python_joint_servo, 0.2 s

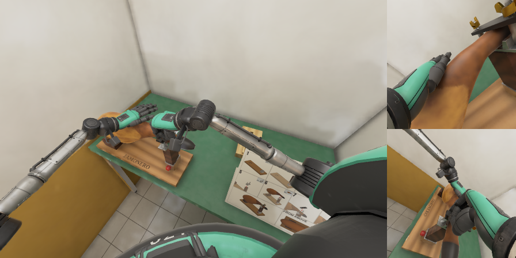R joints 24 32 -41 120 38 -61 5, 423 1 308, 17 19 -97, 64 72 26, 0, tips 21 44 80, 18 46 124, 6 43 74, -10 40 66, -23 39 60. L joints 43 29 -52 64 107 -35 -67, 591 66 217, 25 -39 -89, -49 74 -46, 28, tips 55 -105 73, 27 -144 97, 4 -153 102, -18 -145 98, -40 -123 86. Torso joints 448. Base. Head -16 48. Camera 72 -23 725, 64 -18 -74, -27 -96 0
right.servo_j([0.412, 0.556, -0.707, 2.089, 0.670, -1.056, 0.094])
right.gripper.move(0.000)
right.move_thumb(0.021, 0.044, 0.080)
right.move_index(0.018, 0.046, 0.124)
right.move_middle(0.006, 0.043, 0.074)
right.move_ring(-0.010, 0.040, 0.066)
right.move_little(-0.023, 0.039, 0.060)
left.servo_j([0.750, 0.500, -0.905, 1.113, 1.876, -0.614, -1.171])
left.gripper.move(0.028)
left.move_thumb(0.055, -0.105, 0.073)
left.move_index(0.027, -0.144, 0.097)
left.move_middle(0.004, -0.153, 0.102)
left.move_ring(-0.018, -0.145, 0.098)
left.move_little(-0.040, -0.123, 0.086)
torso.move(0.448)
base.move(0.000, 0.000, 0.000)
head.move(-0.278, 0.838)

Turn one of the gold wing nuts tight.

right.servo_j([0.456, 0.498, -0.732, 2.017, 0.661, -1.058, 0.084])
right.move_index(0.017, 0.046, 0.123)
right.move_little(-0.023, 0.039, 0.059)
left.servo_j([0.732, 0.468, -0.889, 1.061, 1.891, -0.614, -1.246])
left.move_thumb(0.054, -0.105, 0.074)
left.move_index(0.027, -0.143, 0.097)
left.move_ring(-0.017, -0.145, 0.098)
